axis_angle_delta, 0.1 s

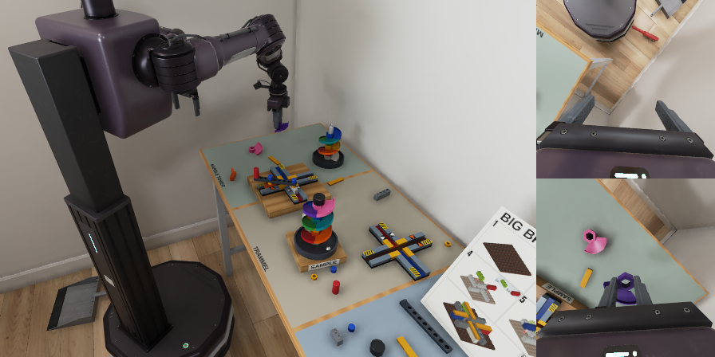R 610 -139 107, 0 0 -100, 97 25 0, 28. L 460 221 131, 0 0 -100, 0 100 0, 110. Base. Camera -476 -886 797, 65 48 -59, 58 -81 -2

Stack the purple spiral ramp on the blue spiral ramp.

right position: 0.2 -2.1 1.9; rotation: -0.02 0.03 -1.00 16.0; gripper: 2.3
left position: 0.0 0.0 0.0; rotation: 0.97 -0.22 -0.12 0.1
base: 0.0 0.0 0.0
